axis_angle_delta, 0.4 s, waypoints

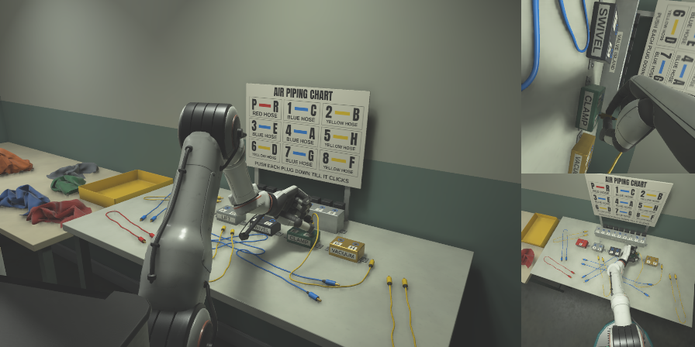R 803 -149 61, 19 -85 -49, 98 21 3, 0, tips 24 51 154, 26 78 156, 9 64 89, -15 61 79, -31 60 72. Base. Camera -350 -231 596, 93 21 -30, 23 -97 1

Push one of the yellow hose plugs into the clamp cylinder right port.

position: 0.0 -0.1 -0.5; rotation: -0.51 0.84 -0.17 0.1; thumb: 0.3 1.7 -0.8; index: 0.3 -1.6 -0.9; middle: 0.0 0.0 0.0; ring: 0.0 0.0 -0.1; little: 0.1 0.0 0.0
base: 0.0 0.0 0.0
